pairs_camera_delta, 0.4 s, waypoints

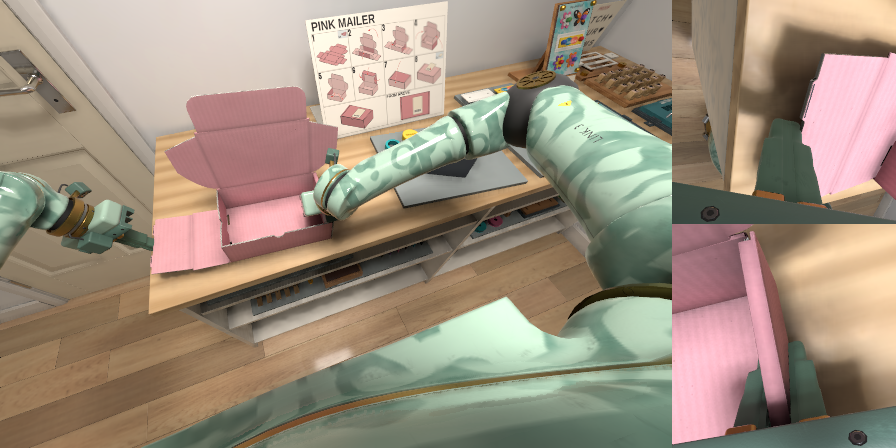R -37 -46 624, -22 3 98, 95 -21 22, 9. L -401 44 547, 39 39 83, 87 -44 -20, 0. Base. Camera 523, 0 -54 -84

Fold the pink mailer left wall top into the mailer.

R: position x=-2 y=+2 z=+5 rotation rx=+2.3 ry=+1.8 rz=-1.0 grip=-9 | L: position x=+44 y=-41 z=-38 rotation rx=+6.5 ry=+2.5 rz=-4.3 | base forward=+0 left=+0 turn_left=+0.0
